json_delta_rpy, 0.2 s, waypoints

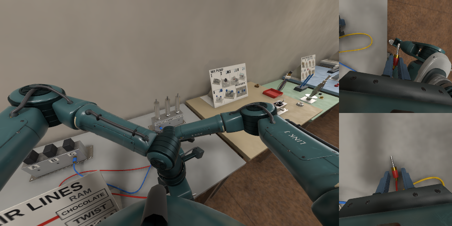R 430 -86 17, 9 -25 -96, -94 -33 -1, 31. L 219 -59 159, -17 -24 -96, -96 -20 22, 14. Base. Camera 114 -8 577, 77 -7 -63, -9 -100 0

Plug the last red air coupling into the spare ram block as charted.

{"right": {"rotation": {"roll": 0.1, "pitch": 0.0, "yaw": 0.1}, "grip": 0.00}, "left": {"position": {"x": 0.4, "y": -0.2, "z": -0.1}, "rotation": {"roll": 0.0, "pitch": -0.2, "yaw": -0.2}, "grip": 0.00}, "base": {"forward": 0.3, "left": -0.2, "turn_left": 0.0}}
